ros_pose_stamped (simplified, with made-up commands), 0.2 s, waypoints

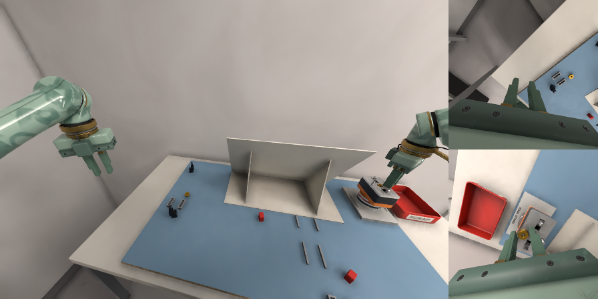R 473 -628 134, -1 0 -100, -33 94 0, 26. L 576 298 209, 0 0 -100, 25 -97 0, 20. Base. Head -8 31. Camera 177 -13 494, 85 -12 -52, -14 -99 0
right_pose: {position: {x: 0.4727, y: -0.6279, z: 0.1344}, orientation: {x: 0.169, y: -0.986, z: -0.001, w: 0.004}}
right_gripper: {position: 0.0256}
left_pose: {position: {x: 0.5761, y: 0.2980, z: 0.2091}, orientation: {x: 0.992, y: 0.125, z: 0.000, w: 0.000}}
left_gripper: {position: 0.0203}
base: {forward: 0.0000, left: 0.0000, turn_left: 0.000}
head: {pan: -0.139, tilt: 0.542}

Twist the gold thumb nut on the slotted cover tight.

right_pose: {position: {x: 0.4730, y: -0.6278, z: 0.1345}, orientation: {x: 0.390, y: -0.921, z: 0.001, w: 0.004}}
left_pose: {position: {x: 0.5763, y: 0.2979, z: 0.2090}, orientation: {x: 0.992, y: 0.125, z: 0.000, w: 0.000}}
base: {forward: 0.0000, left: 0.0001, turn_left: 0.000}
